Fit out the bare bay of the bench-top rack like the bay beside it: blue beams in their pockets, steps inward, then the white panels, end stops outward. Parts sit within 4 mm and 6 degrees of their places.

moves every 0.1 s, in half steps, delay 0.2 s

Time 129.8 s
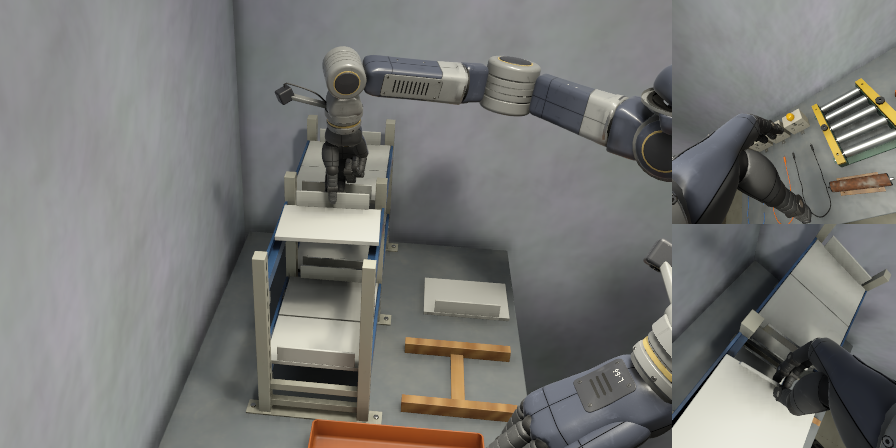C530 R507663555495590456510544589001t515541624i524556625m506557624r490543556l478541551e584615569 L552625360500600500600500503096t515512623i521394624m504394625r487393622l472396602e632625336

R503498501498504496500
R504498503495508491500
R502502504495508491500
R504508503
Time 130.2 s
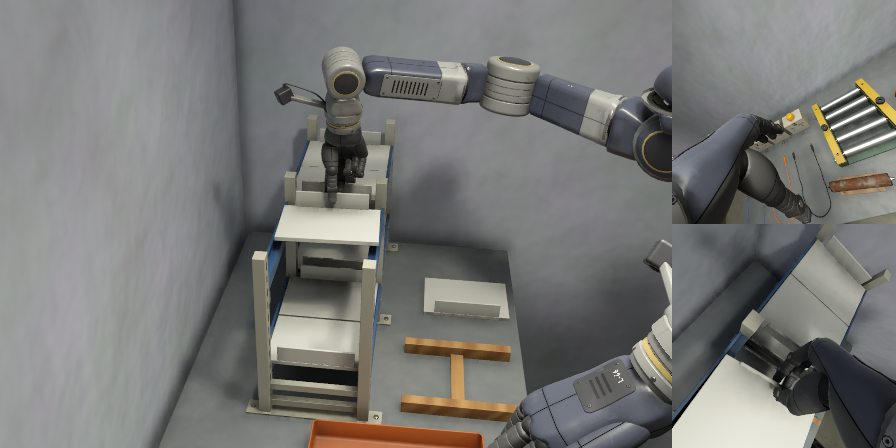C530 R507663555496589455513545588001t515541624i524556625m506557624r490543556l478541551e582615567 L552625360500600500600500503096t515512623i521394624m504394625r487393622l472396602e632625336

R501510502
R495506503
R495502503500500504500t502515495m500495498
R503504501500500509500
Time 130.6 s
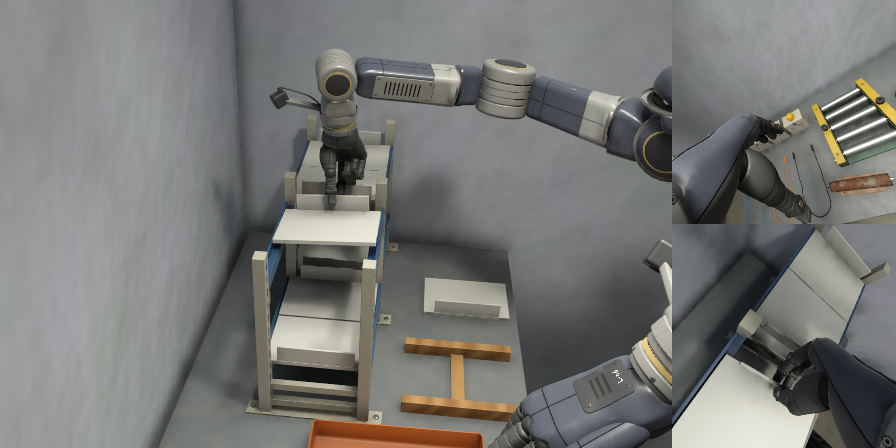C530 R506665555497589454517546587001t515541624i524556625m506557624r490543556l478541551e581616565 L552625360500600500600500503096t515512623i521394624m504394625r487393622l472396602e632625336

R508504498505500509500
R507500496512500505500
R504498495516500501500e494486492
R503496494517500498500
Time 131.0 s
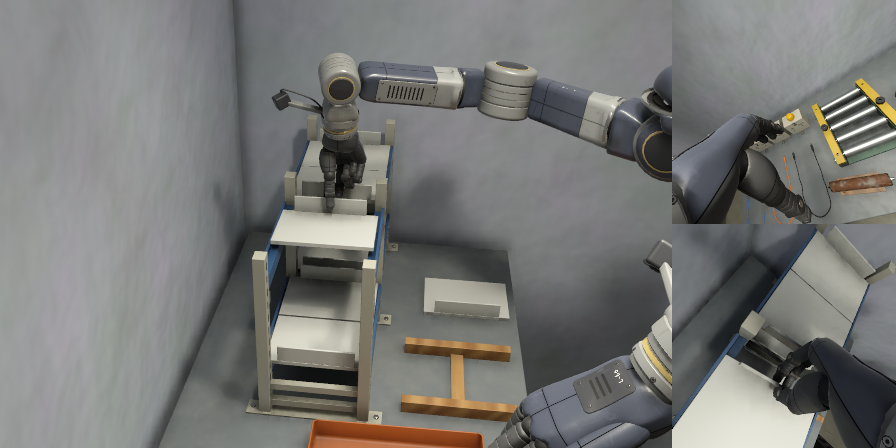C530 R506667555493590457514543589001t515541624i524556625m506557624r490543556l478541551e583617568 L552625360500600500600500503096t515512623i521394624m504394625r487393622l472396602e632625336

R503496494512500498500
R504498498
hold
hold
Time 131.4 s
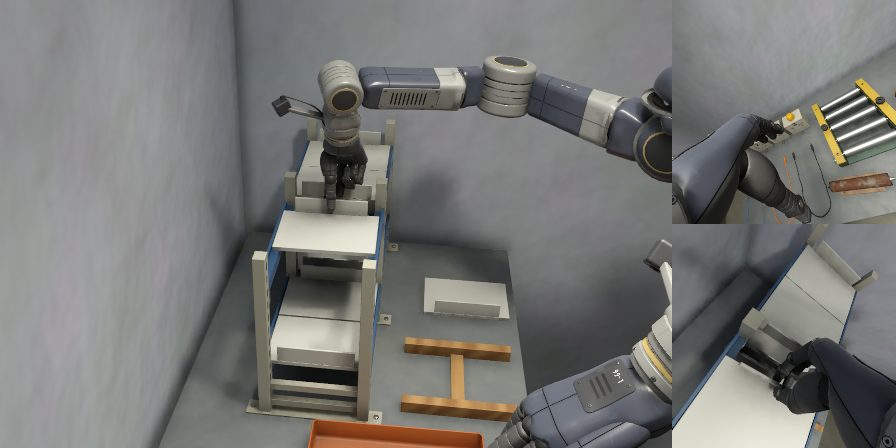C530 R506667554494594467515533593000t515541624i524556625m506557624r490543556l478541551e581614566 L552625360500600500600500503096t515512623i521394624m504394625r487393622l472396602e631625336

R504498503500500500500
Rt501511496i498493498m500496499
R502498499t500504499i499498500m500499500
Rt500499500i500501500m500501500
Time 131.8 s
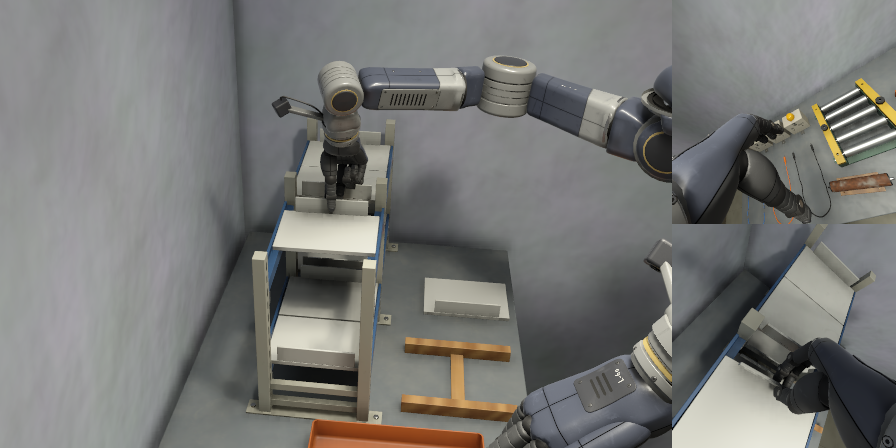C530 R506667555494594467515533593000t515541624i524556625m506557624r490543556l478541551e581614566 L552625360500600500600500503096t515512623i521394624m504394625r487393622l472396602e632625336

Rt500498500i501502500m500502500
Rt500497500i500503500m500503500
Rt500497500i500503500m500503500
Rt500496500r500499501l500500501
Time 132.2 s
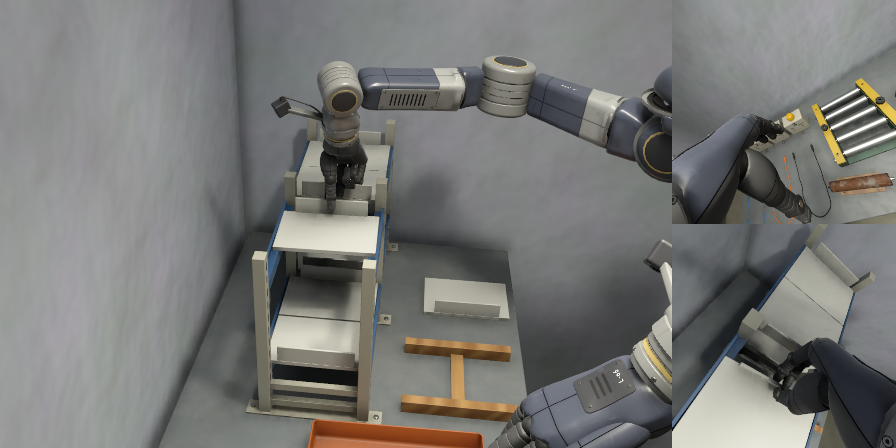C530 R506667554494594467515533593005t514539624i524558625m506559624r490543556l478541551e581614566 L552625360500600500600500503096t515512623i521394624m504394625r487393622l472396602e632625336

R503500501t501495500m500500501r500497503l500499503
Rr500498506l501497504
Rr500499506l501498505
R504496500t500499500r500500503l500499503
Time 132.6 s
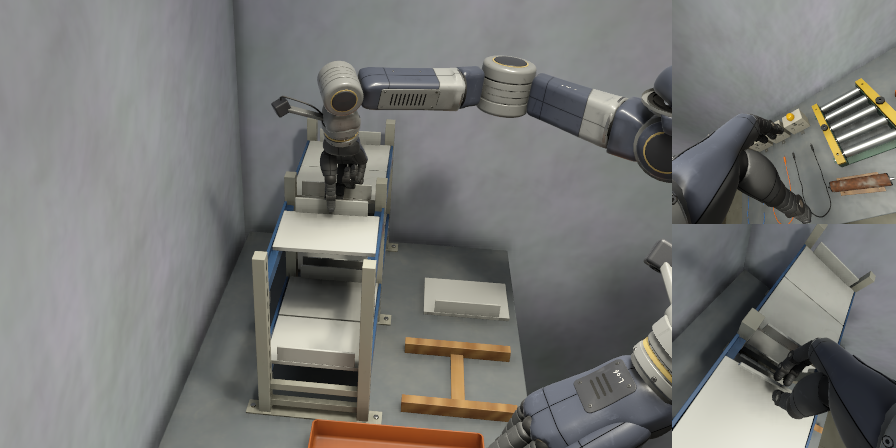C530 R506667554494594467515533593012t515534624i524561625m506561625r490541558l478541553e581614566 L552625360500600500600500503096t515512623i521394624m504394625r487393622l472396602e631625336

R504478498504498498500r500500502l500500502
R502458492508494498500m500501500r500500502l500500502
R501462477508494498500
R499478460506496499500r500500502l501500502
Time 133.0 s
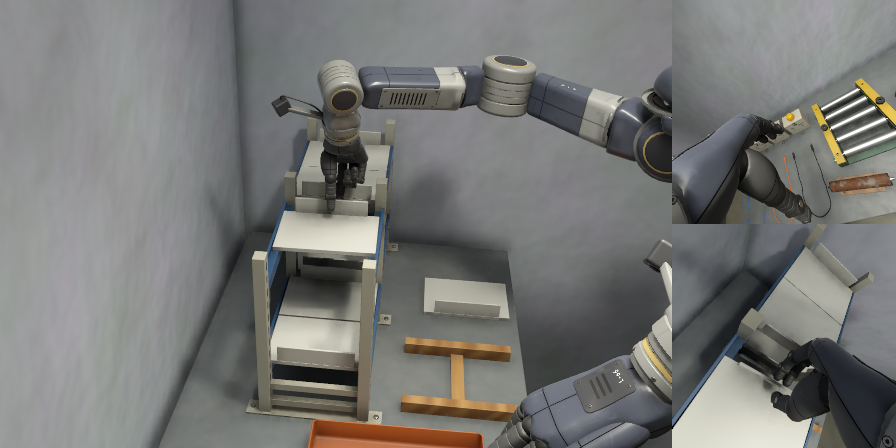C530 R506664554495595469514532594013t515533624i524561625m506561625r490541563l478539557e580612565 L552625360500600500600500503096t515512623i521394624m504394625r487393622l472396602e632625336

R497490447504498500500r500500502
R496500446504500500500e474498468
R497520461l500500501e483504477
R501534481502500499500
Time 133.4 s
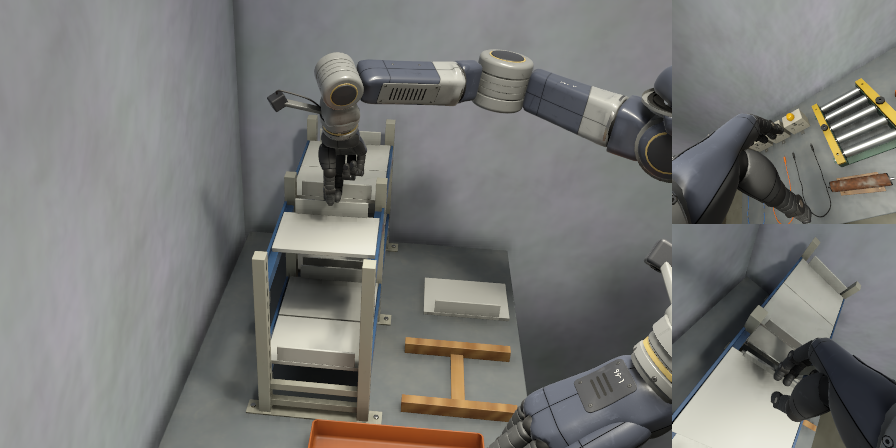C530 R505659545497596473512527596014t515533624i524561625m506562625r490541566l479539559e576611560 L552625360500600500600500503096t515512623i521394624m504394625r487393622l472396602e632625336

R504530503
R505516518
R506508528
R506504533
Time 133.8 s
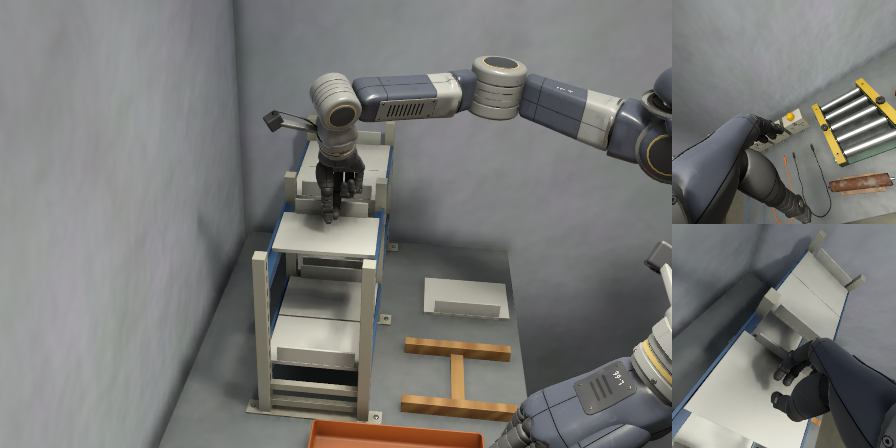C530 R505665542497597475512526596013t515533624i524561625m506561625r490541566l479539560e576613559 L552625360500600500600500503096t515512623i521394624m504394625r487393622l472396602e631625336

R506502533
R505500531
R504500525m501501501
R505500518
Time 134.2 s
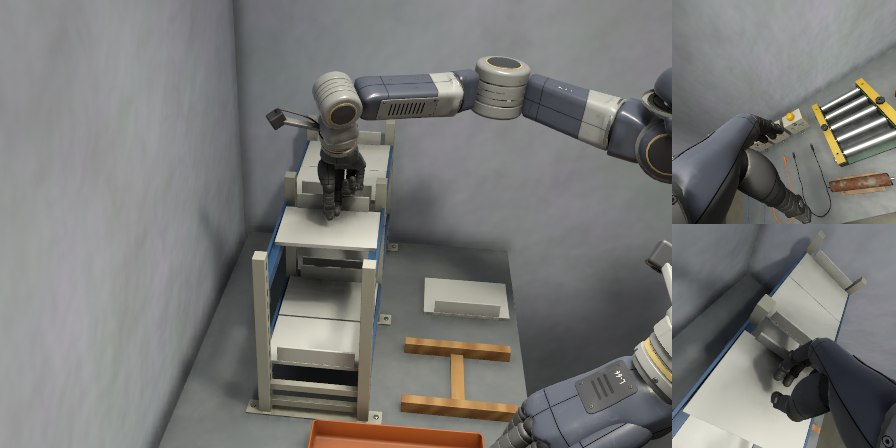C530 R506666548497597475512525596013t515533624i524561625m506561625r490541566l479539560e578613562 L552625359500600500600500503096t515512623i521394624m504394625r487393622l472396602e631625336

R504500512
Rm500502500
hold
hold
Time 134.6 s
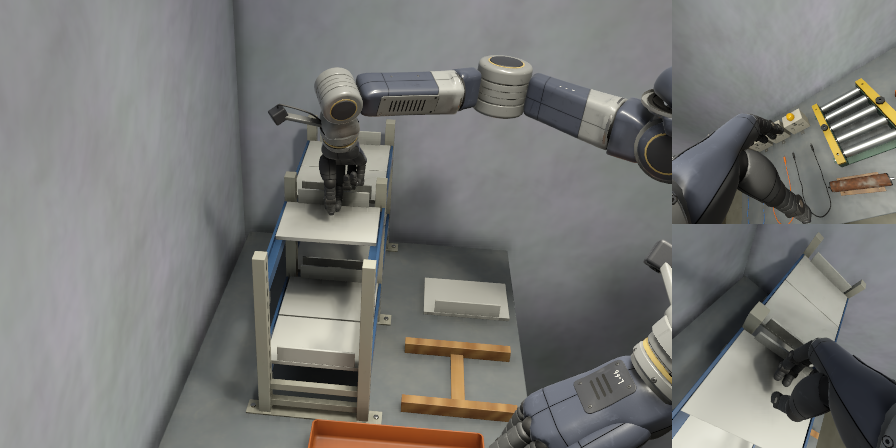C530 R506666551497597475512526596013t515533624i524561625m507560625r490541566l479539560e579614563 L552625360500600500600500503096t515512623i521394624m504394625r487393622l472396602e631625336

hold
R503476496t500499500i500501500m500504501
R507452492500496500500e497472495
R517446489500486500500i500501500m500501500e507466505
R528454489500478500500m500499499
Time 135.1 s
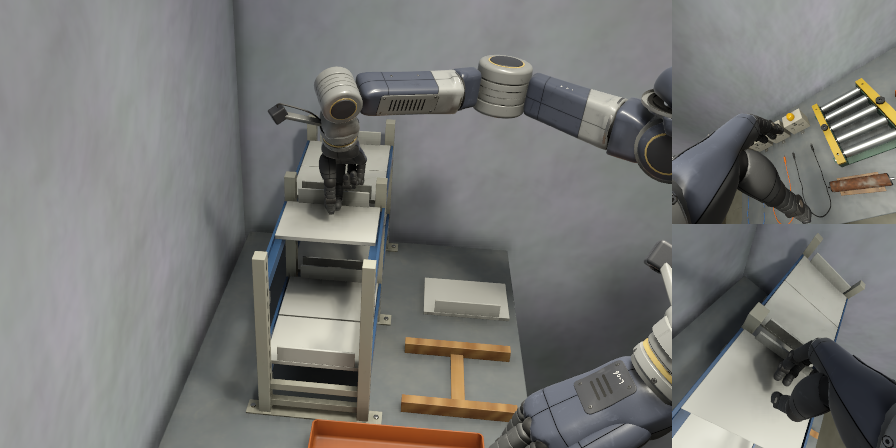C530 R506662551497597475512525596015t515532624i524561625m507563626r490541566l479539560e579611563 L552625360500600500600500503096t515512623i521394624m504394625r487393622l472396602e631625336

R538472491498470501500
R545486494498464501500m500499500
R546494496500462500500
R544496497500462500500
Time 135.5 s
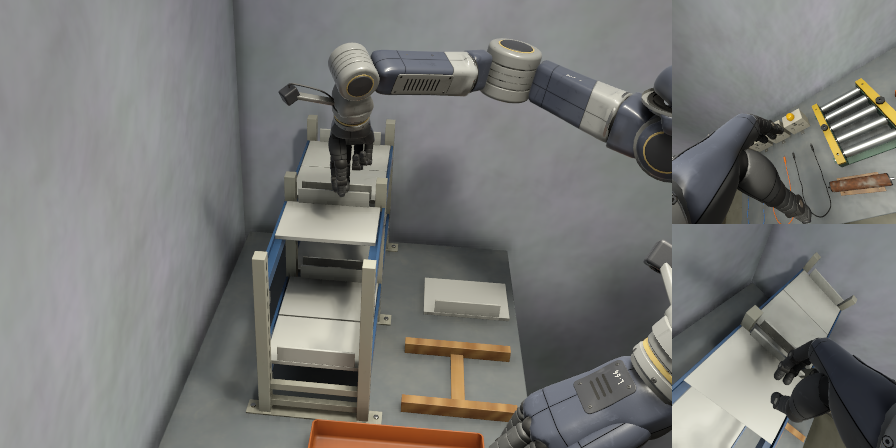C530 R513655548502597474494526596016t515532624i524562625m507563625r490541566l479539560e586607569 L552625360500600500600500503096t515512623i521394624m504394625r487393622l472396602e632625336

R544498497500464500500e539498531
R544498497497464499500e541500530
R544498497497462499500e543504529
R544502497500462500500e541504526
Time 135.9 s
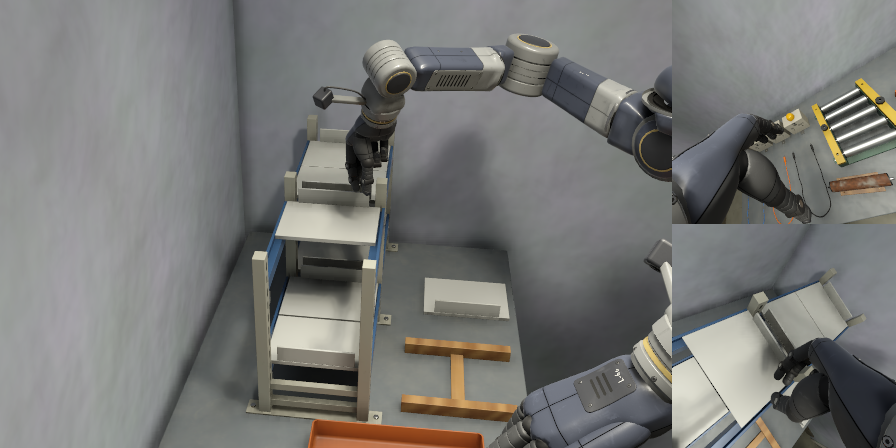C530 R522654547509597476467525591016t515532624i524562625m507563625r490541566l479539560e595607577 L552625360500600500600500503096t515512623i521394624m504394625r487393622l472396602e631625336

R542504498500464500500
R540506499500464500500
R537510501500464500500
R536512504500462500500
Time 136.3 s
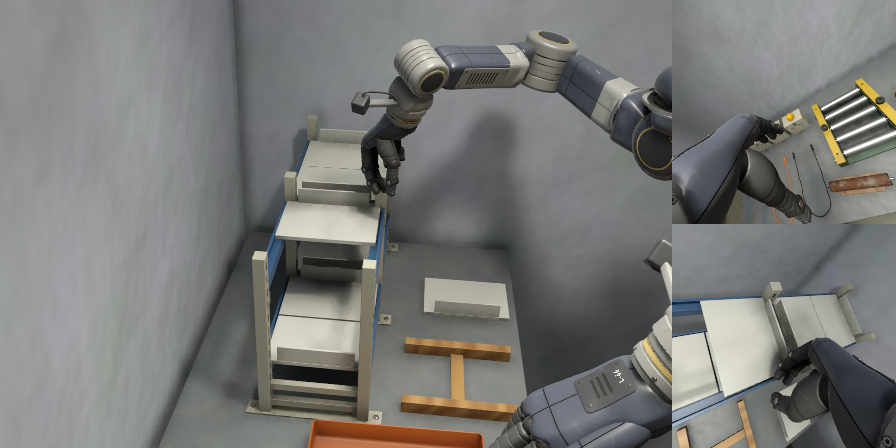C530 R531654547515597479443526578016t515532624i524562625m507563625r490541566l479539560e604609582 L552625360500600500600500503096t515512623i521394624m504394625r487393622l472396602e631625336

R533512503498462501500
R531514504498464501500e542514516
R528516506500464500500
R526516507500464500500
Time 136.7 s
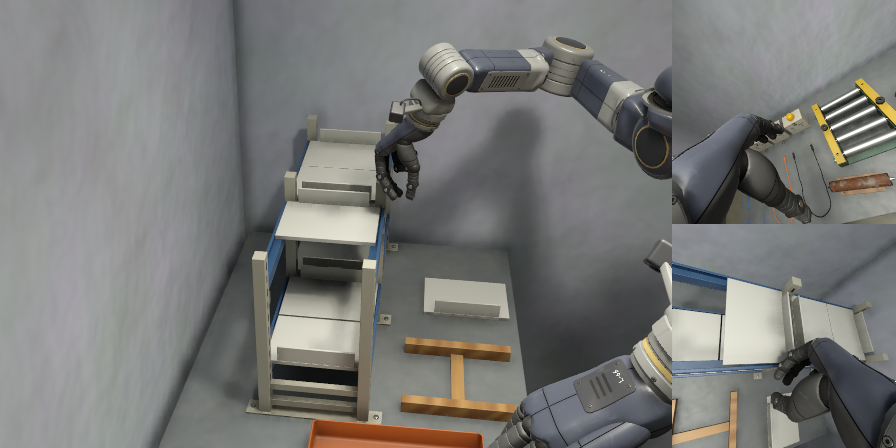C530 R538657547520597484423526559016t515532624i524562625m507563625r490541566l479539560e614613586 L552625360500600500600500503096t515512623i521394624m504394625r487393622l472396602e631625336

R523518506500464500500
R522520507500462500500
R522520507500462500500e533520507
R520520508500464500500e530516505
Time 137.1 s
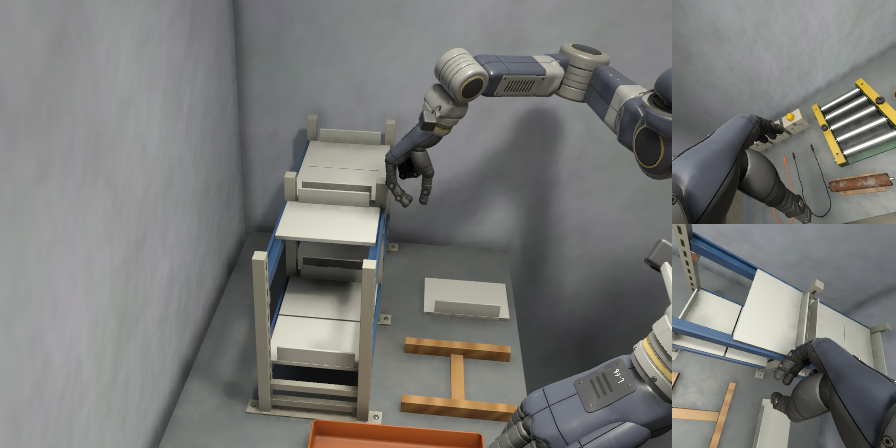C530 R544661549524597490410525535016t515532624i524562625m507563625r490541566l479539560e621618589 L552625360500600500600500503096t515512623i521394624m504394625r487393622l472396602e631625336

R520522508500464500500
R520524508500462500500
R517524507500462500500
R518522509500464500500
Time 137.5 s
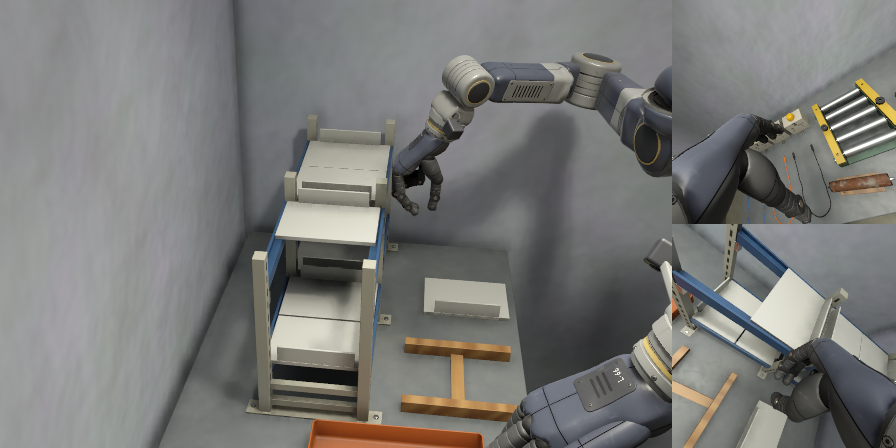C530 R548666550525597497404526509016t515532624i524562625m507563625r490541566l479539560e628622589 L552625360500600500600500503096t515512623i521394624m504394625r487393622l472396602e631625336

R518524509500464500500
R518524509500462500500e520520499
R519524510500462500500e520518499
R521524509500462500500e517518498
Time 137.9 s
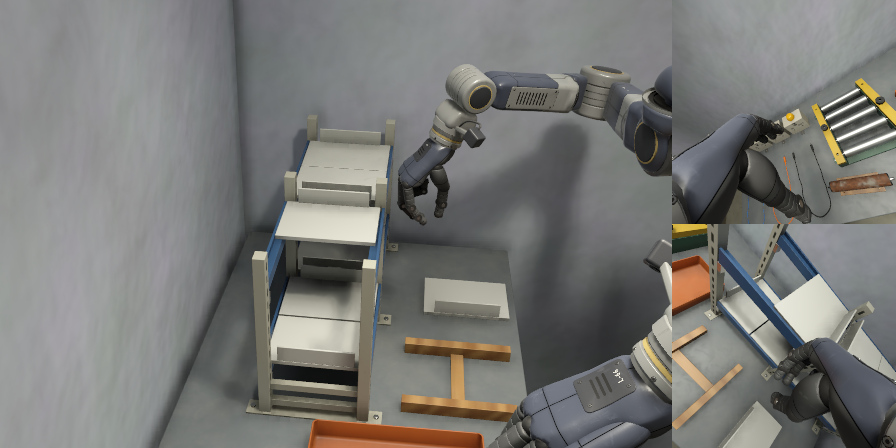C530 R551672552525597505405526482016t515532624i524562625m507563625r490541566l479539560e633627589 L552625360500600500600500503096t515512623i521394624m504394625r487393622l472396602e631625336

R521526509500464500500e517518498
R521528509500464500500e517516498
R522530511498462501500
R524532512498462501500
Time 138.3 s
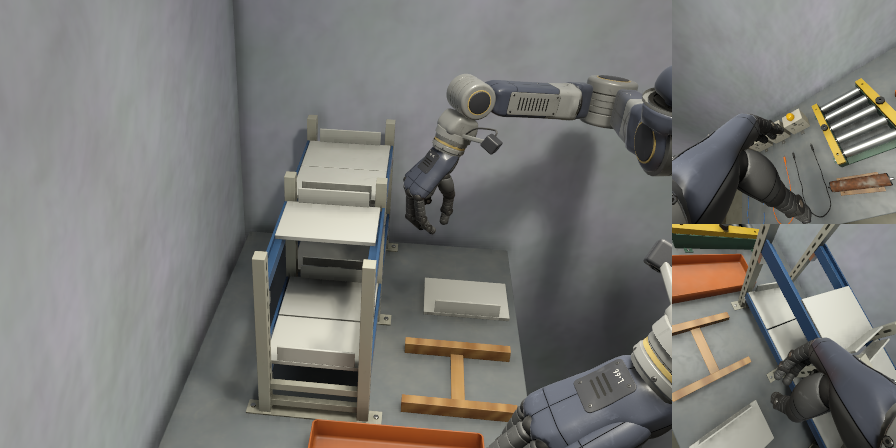C530 R555677555523597511414526456016t515532624i524562625m507563625r490541566l479539560e637631589 L552625360500600500600500503096t515512623i521394624m504394625r487393622l472396602e631625336

R527536513500462500500
R528540515500464500500
R532544517500464500500
R538550521501462502500e523518492
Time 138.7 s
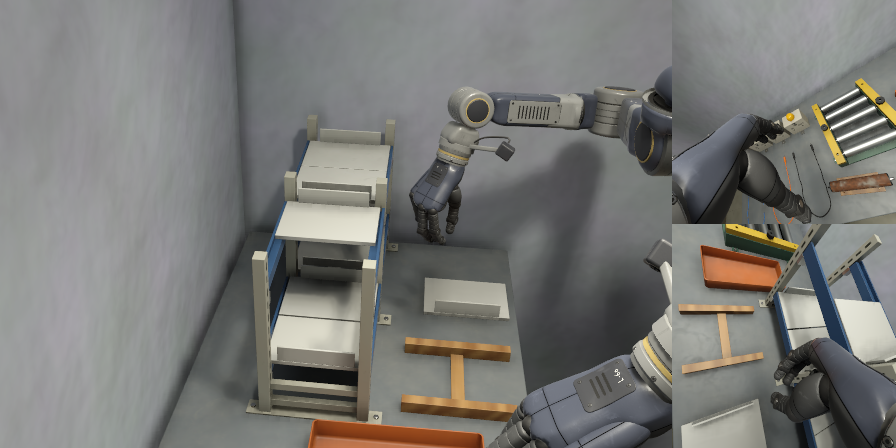C530 R560685557519597517430525433016t515532624i524562625m507563625r490541566l479539560e641637587 L552625360500600500600500503096t515512623i521394624m504394625r487393622l472396602e631625336

R541558521501462502500
R544562524500462500500
R543562522500462500500
R539560522500464500500
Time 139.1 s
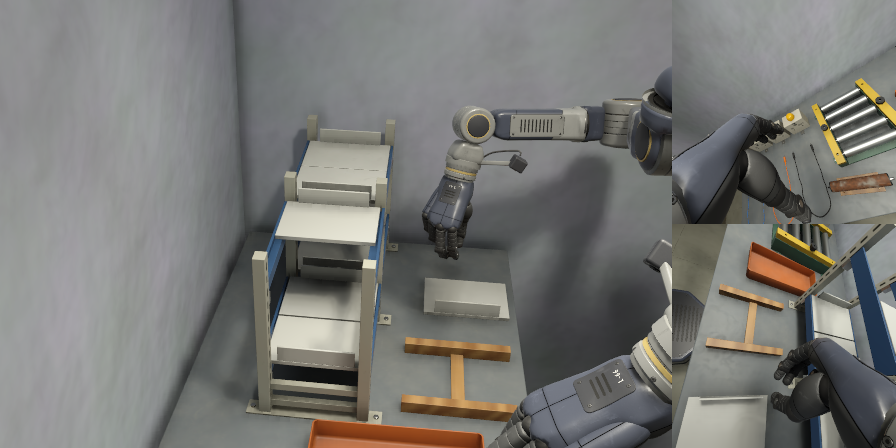C530 R567697562513597521451525417016t515532624i524562625m507563625r490541566l479539560e647642585 L552625360500600500600500503096t515512623i521394624m504394625r487393622l472396602e631625336

R533566519500464500500e507516492
R527572513500464500500e499516494
R518568509503470501500
R508558502503480501500
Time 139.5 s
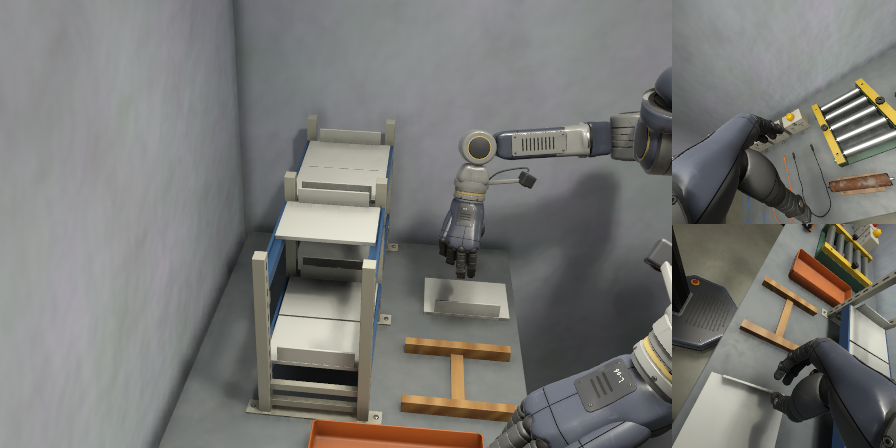C530 R575712566507597524476525406016t515532624i524562625m507563625r490541566l479539560e650646583 L552625360500600500600500503096t515512623i521394624m504394625r487393622l472396602e631625336

R503534501500490500500
hold
hold
hold
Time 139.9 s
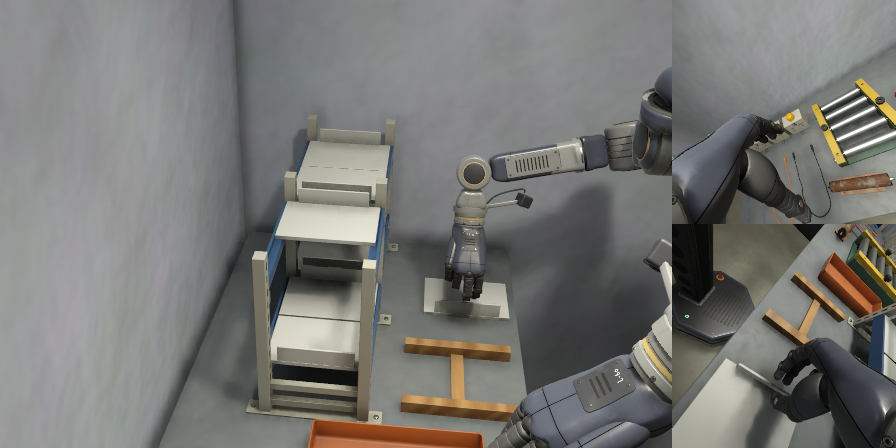C530 R576722567504597525488525404016t515532624i524562625m507563625r490541566l479539560e648649582 L552625360500600500600500503096t515512623i521394624m504394625r487393622l472396602e631625336

R502514499503500501500
R501530497505500502500
R500534496507500501500
R501530497509500500500
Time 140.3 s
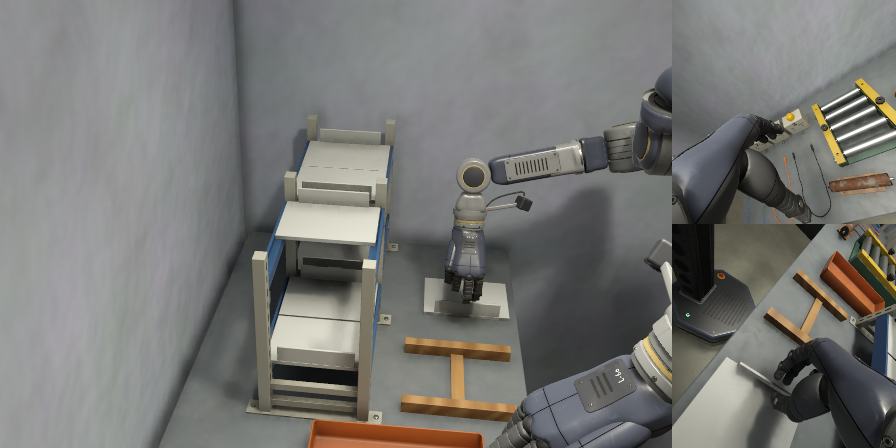C530 R576725567503596527488527404016t515532624i524562625m507563625r490541566l479539560e648651581 L552625360500600500600500503096t515512623i521394624m504394625r487393622l472396602e631625336

R501528497509500500500
R501526497509500500500t500504500i500496500m500496500
R502516499i500495500m500495500e492498502
R503506501t500504500i500495500m500495500e495496503
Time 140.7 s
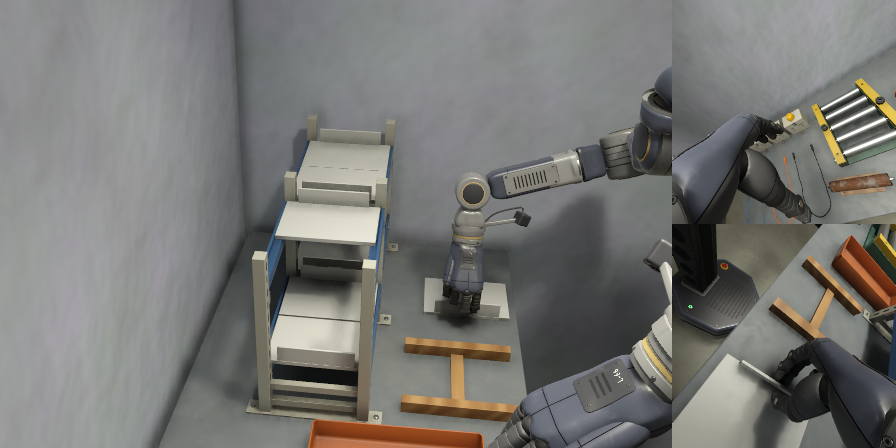C530 R576732567504594533488533407014t515532624i524561625m507562625r490541566l479539560e646653580 L552625360500600500600500503096t515512623i521394624m504394625r487393622l472396602e631625336

Rt500504500i500495500m500494500
Rt500504500i499500500m500494500
Rt500504500i500501500m500494500
R502500499502500499500t500504498i499497499m499498498
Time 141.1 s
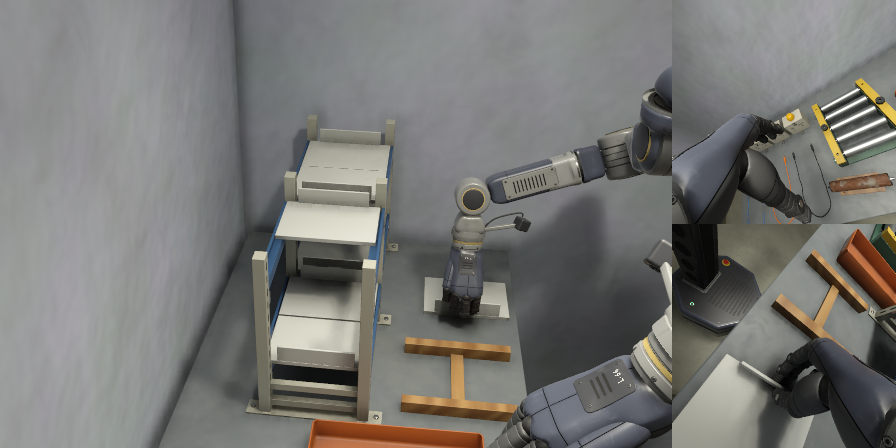C530 R576732567504594534488534407004t515537625i524556626m507555626r490541566l479539560e646652581 L552625360500600500600500503096t515512623i521394624m504394625r487393622l472396602e631625336

Rt501510496i499493498m499496497r500500498l500501498
Rt502517493i498491497m499493495r500500497l501500497
Rl501500497
Ri499492497r500500497l501501497
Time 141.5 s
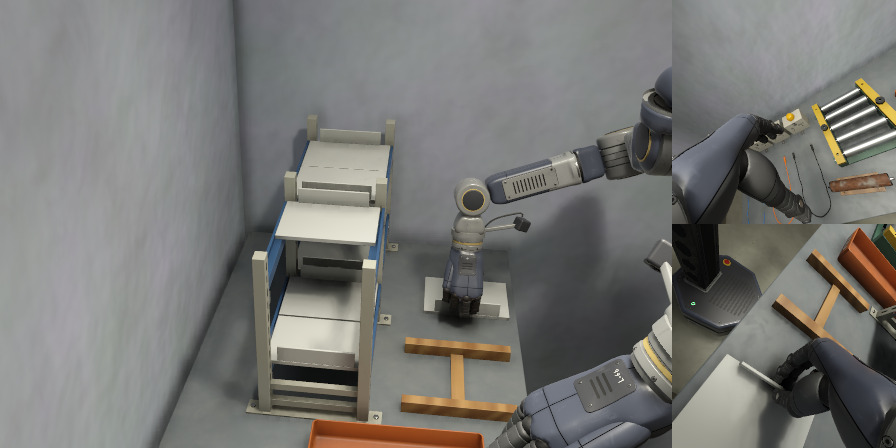C530 R576733567504594535488535407001t515538624i523554625m506554625r490541564l479539558e646652581 L552625360500600500600500503096t515512623i521394624m504394625r487393622l472396602e631625336

R503494501r500500497l501500497
R503474501l500500498
R502448499r500500497l500500498
R501430497
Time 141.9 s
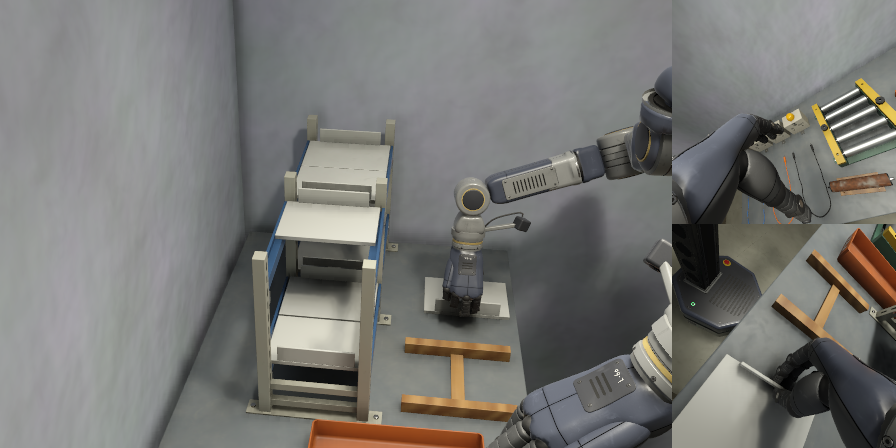C530 R576730567504594534488535407001t515538624i524554625m506555625r491540561l479539554e646651581 L552625360500600500600500503096t515512623i521394624m504394625r487393622l472396602e631625336

R500420496r499501497l500501498
R496414484e498462517
R492410468502500499500e487460518
R490408456r500501498l500501499e477462517
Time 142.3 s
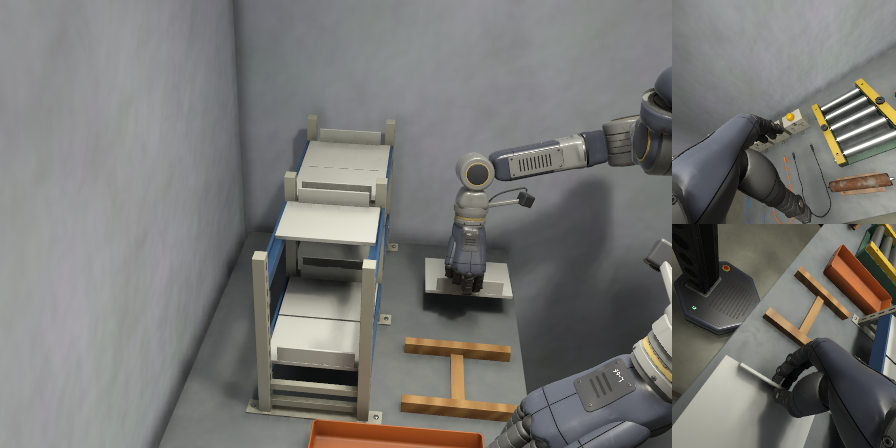C530 R575714565504594534488535407001t515538624i524554625m506555625r490541558l479540552e647645584 L552625360500600500600500503096t515512623i521394624m504394625r487393622l472396602e631625336

R486408448504500500500e467464515
R487410446e460460514
R486412444
R481414442502500499500
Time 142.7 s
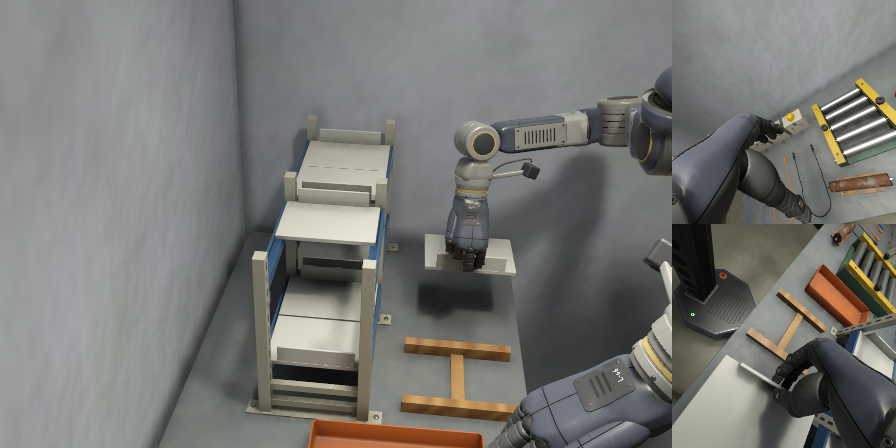C530 R572694555504593536488536408001t515538624i524554625m506555625r490542556l478541551e641636587 L552625360500600500600500503096t515512623i521394624m504394625r487393622l472396602e631625336

R476418438504500500500
R470424435
R465430430504500500500e411454495
R458436429e404454485
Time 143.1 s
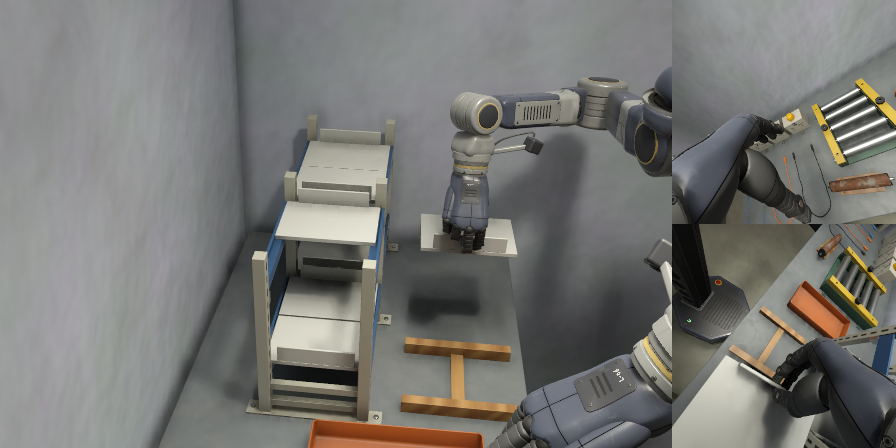C530 R567676541504592538489538408001t515538624i524554625m506555625r490542556l478541551e627629589 L552625360500600500600500503096t515512623i521394624m504394625r487393622l472396602e631625336

R452440430e400456474
R445446430502502499500e401460467
R438452431503502501500e400462456
R431456437503500501500e406462446
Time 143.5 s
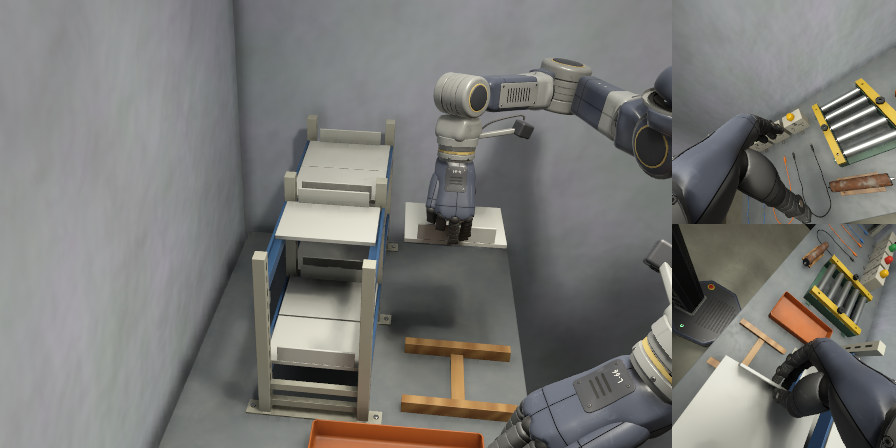C530 R556663526505592540488540409001t515538624i524554625m506555625r490542556l478541551e606619584 L552625360500600500600500503096t515512623i521394624m504394625r487393622l472396602e631625336

R424462445504498500500e412468440
R417470454e422472437
R410478462503498501500
R404488472503498501500
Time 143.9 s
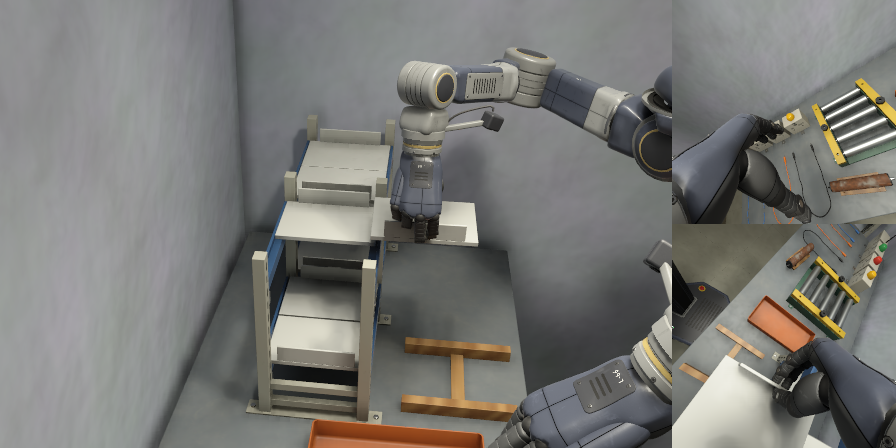C530 R538655513505591542489542410001t515538624i524554625m506555625r490542556l478541551e587612571 L552625360500600500600500503096t515512623i521394624m504394625r487393622l472396602e631625336

R402496477503498501500
R401504480503498501500e444492419
R404510481504498503500e447492413
R416518479504500503500e453498412
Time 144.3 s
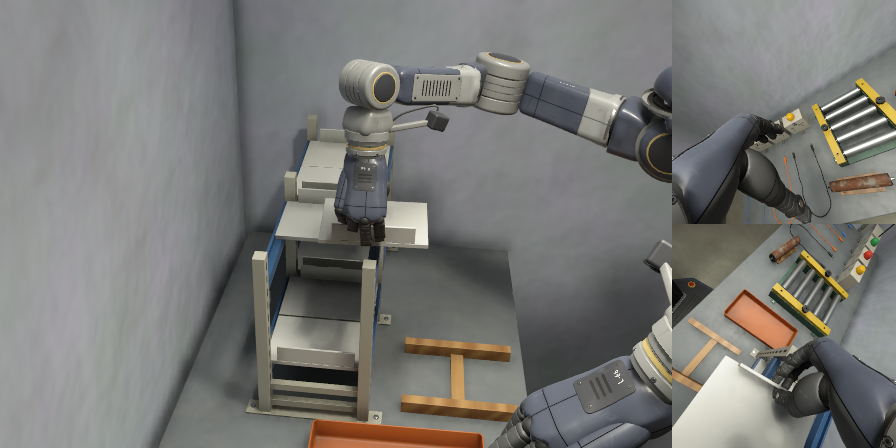C530 R516654507505590543490543410001t515538624i524554625m506555625r490542556l478541551e573610555 L552625360500600500600500503096t515512623i521394624m504394625r487393622l472396602e632625336

R434524478
R459532486
R481534494503500501500
R495524503
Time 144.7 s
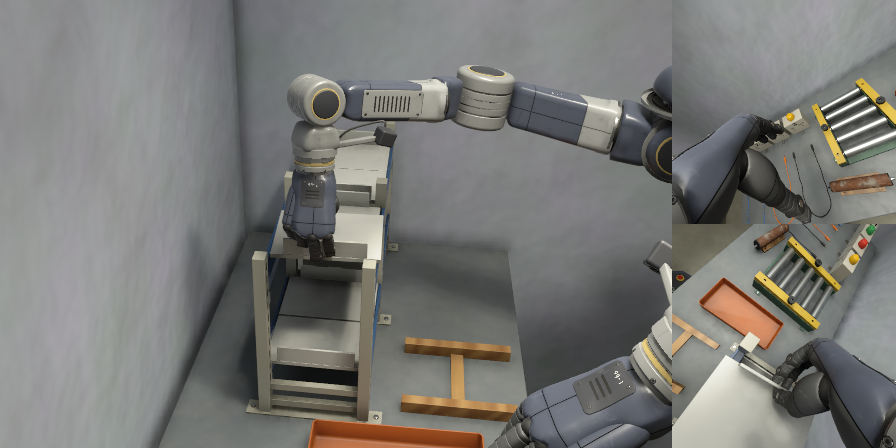C530 R501659502505590544490544411001t515538624i524554625m506555625r490542556l478541551e565611539 L552625359500600500600500503096t515512623i521394624m504394625r487393622l472396602e632625336

hold
hold
hold
hold
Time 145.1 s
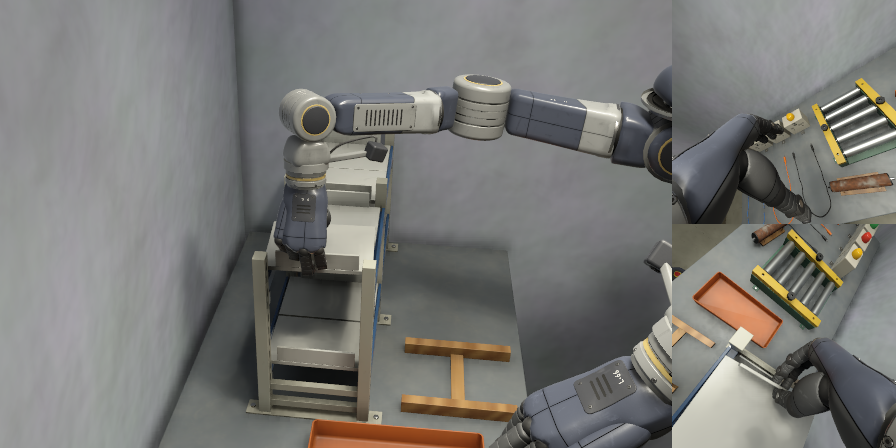C530 R500663502505589545490545411001t515538624i524554625m506555625r490542556l478541551e565613538 L552625360500600500600500503096t515512623i521394624m504394625r487393622l472396602e632625336

Ri497492496m500493497r500501499
R505498502
R506498503
hold
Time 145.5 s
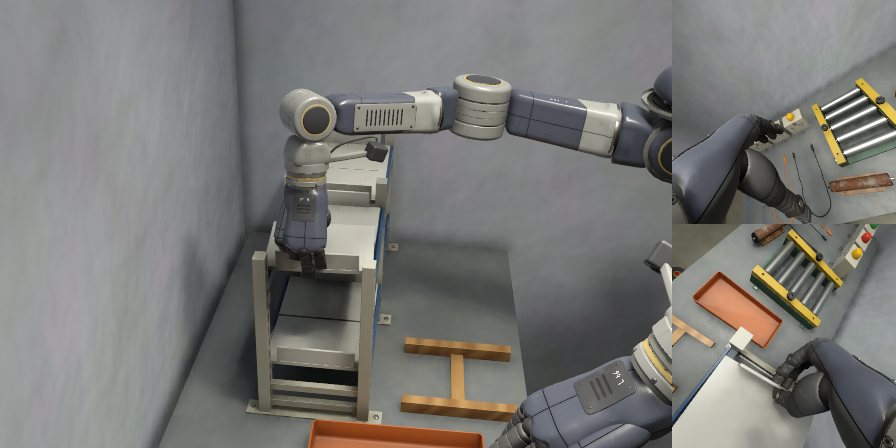C530 R500663502505589545490545411001t515538624i523554624m507555625r490543556l478541551e565613538 L552625359500600500600500503096t515512623i521394624m504394625r487393622l472396602e632625336

hold
hold
R501502502502504508500
R496506502503506514500
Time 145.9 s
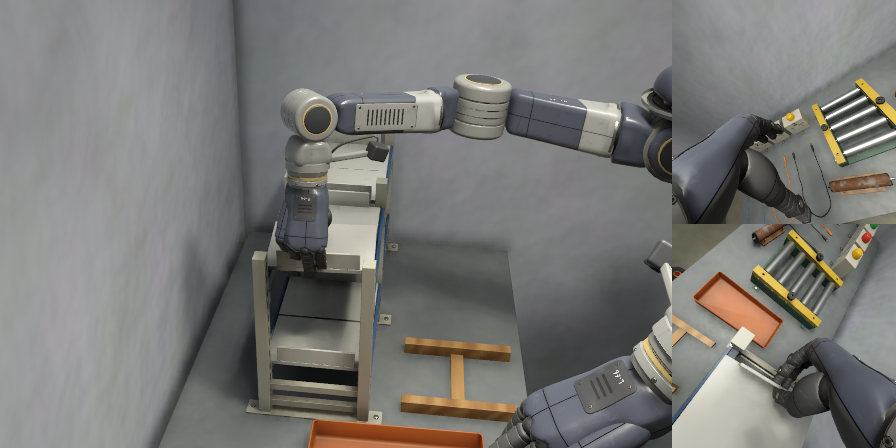C530 R500663503505589545490545411001t515538624i523554624m507555625r490543556l478541551e565613538 L552625360500600500600500503096t515512623i521394624m504394625r487393622l472396602e632625336

R499510503503504510500
R502512504
R508508502i499492498
R512502501
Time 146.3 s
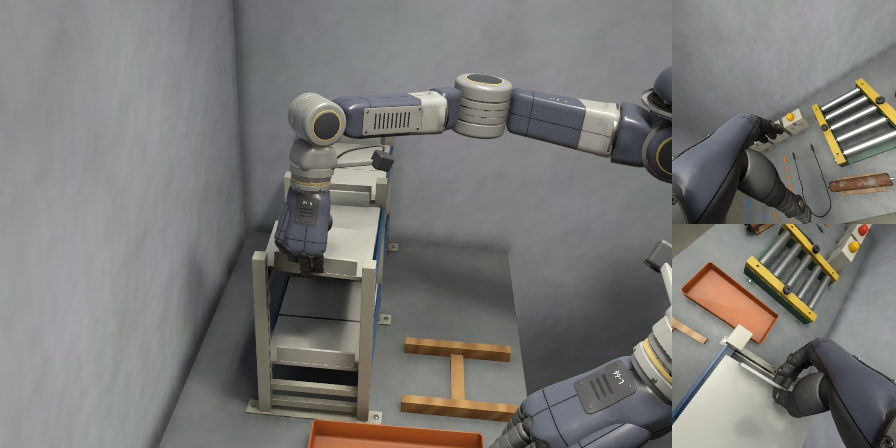C530 R500665503501589546484545412001t515538624i523554624m507555625r490543556l478541551e566614541 L552625360500600500600500503096t515512623i521394624m504394625r487393622l472396602e632625336

R507502501500500496500
R501506502500500491500
R499504494498500492500
R498500488
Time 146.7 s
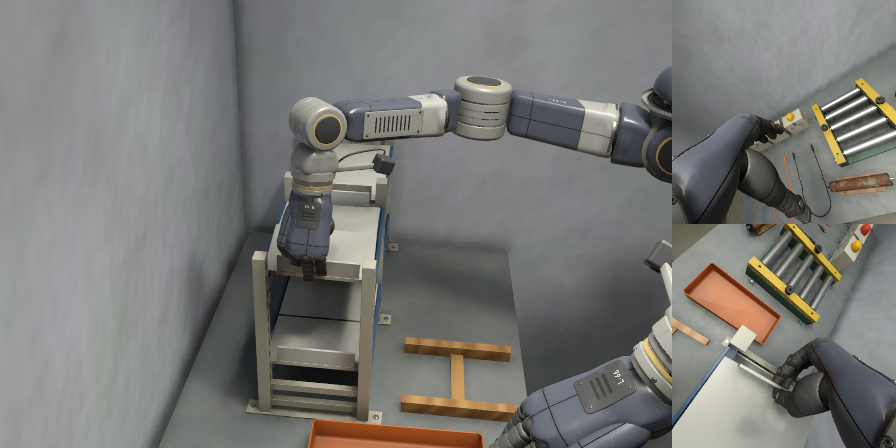C530 R500667503504589546486546412001t515538624i523553625m507555625r490543556l478541551e566615540 L552625360500600500600500503096t515512623i521394624m504394625r487393622l472396602e632625336

R500498487498500501500
R502498490492500502500
R502498499483500502500e505508518
R504496507477500503500
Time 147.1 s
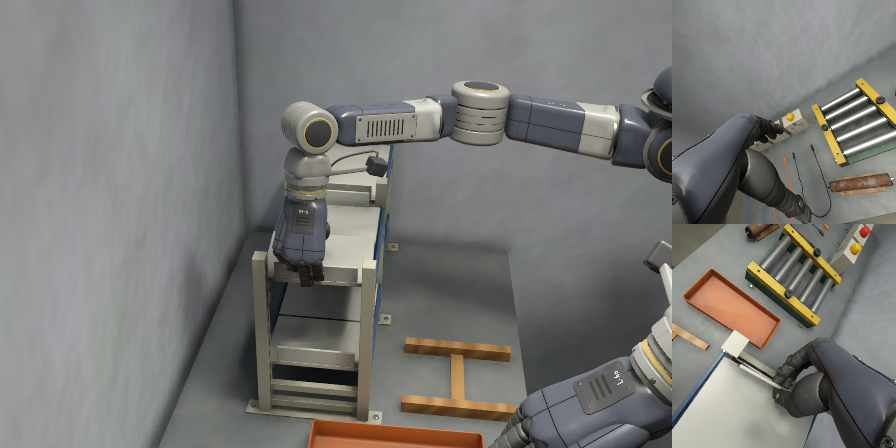C530 R500667500505590542486543411001t515538624i523553625m507554625r490543556l478541551e565616538 L552625359500600500600500503096t515512623i521394624m504394625r487393622l472396602e632625336

R504496507483500502500
hold
hold
hold
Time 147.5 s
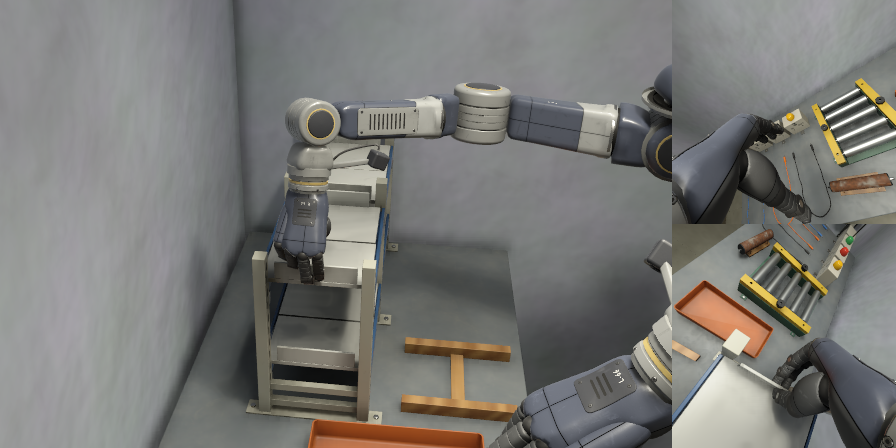C530 R499667500503595532486532406000t515538624i523553625m507554625r490543556l478541551e567618543 L552625360500600500600500503096t515512623i521394624m504394625r487393622l472396602e632625336

hold
R504498503
Rt501508498i499496499m499497499
Rt500499500i500499500m500499500
Rt500499500i500501500m500501500
Rt500498500i500503500m500503500
